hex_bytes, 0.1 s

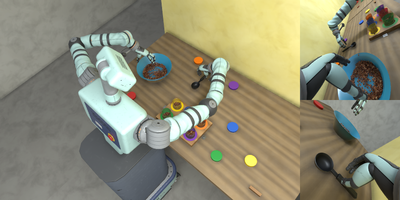R 159 1236 953, -4 100 7, -71 -8 70, 22, tips 12 22 105, 18 57 105, 3 57 106. L -180 1140 1024, 1 100 0, -98 1 17, 81, tips 13 11 103, 18 -88 105, 4 -90 105. Base. Camera 1292, -11 83 54, 99 13 0

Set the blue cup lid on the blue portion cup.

8287B870B8067FA82DB8D800800800800800800800800800800800800800800800000800800800800800800800800800800800800
